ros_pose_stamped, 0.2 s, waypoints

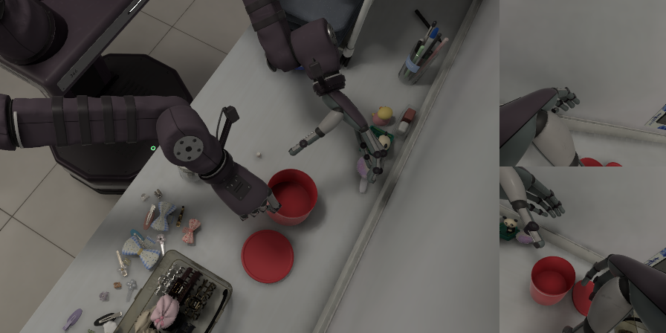R 738 -215 132, 1 15 -99, 99 -11 -1, 48, tips 15 -2 140, 15 86 141, 6 35 80, -9 32 71, -22 32 63. L 851 -99 184, 16 -83 -53, -98 -19 1, 114, tips 15 39 129, 21 -123 132, 4 -124 132, -13 -124 127, -29 -121 112. Camera 847 -444 913, -17 33 -93, 86 51 2
right_pose: {position: {x: 0.7377, y: -0.2149, z: 0.1321}, orientation: {x: -0.744, y: -0.663, z: -0.054, w: 0.054}}
right_gripper: {position: 0.0480}
right_thumb: {thumb_x: 0.0150, thumb_y: -0.0025, thumb_z: 0.1398}
right_index: {index_x: 0.0150, index_y: 0.0861, index_z: 0.1407}
right_middle: {middle_x: 0.0064, middle_y: 0.0349, middle_z: 0.0798}
right_ring: {ring_x: -0.0092, ring_y: 0.0323, ring_z: 0.0708}
right_little: {little_x: -0.0224, little_y: 0.0317, little_z: 0.0625}
left_pose: {position: {x: 0.8512, y: -0.0991, z: 0.1845}, orientation: {x: 0.676, y: -0.555, z: 0.372, w: 0.311}}
left_gripper: {position: 0.1142}
left_thumb: {thumb_x: 0.0153, thumb_y: 0.0389, thumb_z: 0.1290}
left_index: {index_x: 0.0209, index_y: -0.1234, index_z: 0.1319}
left_middle: {middle_x: 0.0042, middle_y: -0.1236, middle_z: 0.1319}
left_ring: {ring_x: -0.0128, ring_y: -0.1241, ring_z: 0.1274}
left_little: {little_x: -0.0292, little_y: -0.1211, little_z: 0.1115}

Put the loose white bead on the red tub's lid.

right_pose: {position: {x: 0.6991, y: -0.1749, z: 0.1310}, orientation: {x: -0.787, y: -0.601, z: -0.116, w: 0.084}}
right_gripper: {position: 0.0326}
right_thumb: {thumb_x: 0.0150, thumb_y: 0.0095, thumb_z: 0.1399}
right_index: {index_x: 0.0149, index_y: 0.0742, index_z: 0.1407}
right_middle: {middle_x: 0.0064, middle_y: 0.0349, middle_z: 0.0797}
right_ring: {ring_x: -0.0094, ring_y: 0.0321, ring_z: 0.0714}
right_little: {little_x: -0.0224, little_y: 0.0317, little_z: 0.0624}
left_pose: {position: {x: 0.8516, y: -0.0992, z: 0.1842}, orientation: {x: 0.676, y: -0.555, z: 0.372, w: 0.311}}
left_thumb: {thumb_x: 0.0153, thumb_y: 0.0391, thumb_z: 0.1289}
left_index: {index_x: 0.0208, index_y: -0.1233, index_z: 0.1319}
left_middle: {middle_x: 0.0042, middle_y: -0.1237, middle_z: 0.1315}
left_ring: {ring_x: -0.0129, ring_y: -0.1241, ring_z: 0.1273}
left_little: {little_x: -0.0293, little_y: -0.1247, little_z: 0.1081}
